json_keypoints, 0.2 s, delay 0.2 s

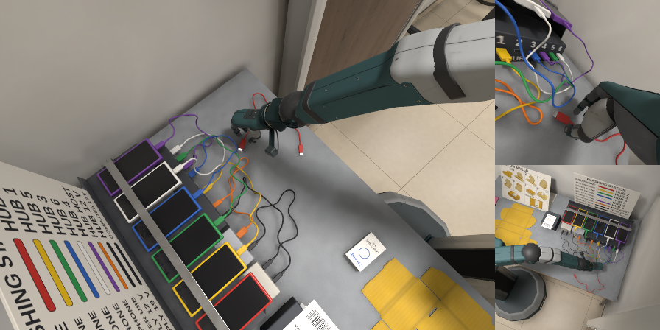R 681 335 33, 0 10 -100, 94 34 3, 13, tips 15 27 124, 15 67 126, 7 43 74. Base. Camera 418 501 719, 27 -16 -95, -64 -77 -5
{"arm": {"points": [681.4, 323.2, 152.4, 666.0, 329.0, 32.4, 696.9, 340.4, 33.5], "thumb": [15.2, 27.2, 123.9], "index": [14.7, 66.9, 125.8], "middle": [6.6, 43.4, 73.5]}, "base": [0.0, 0.0, 0.000]}

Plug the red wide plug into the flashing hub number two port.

{"arm": {"points": [683.3, 340.8, 139.0, 668.7, 333.9, 18.9, 698.1, 349.1, 19.0], "thumb": [15.4, 27.2, 123.9], "index": [14.5, 66.6, 125.8], "middle": [6.6, 43.5, 73.2]}, "base": [0.1, 0.0, 0.000]}
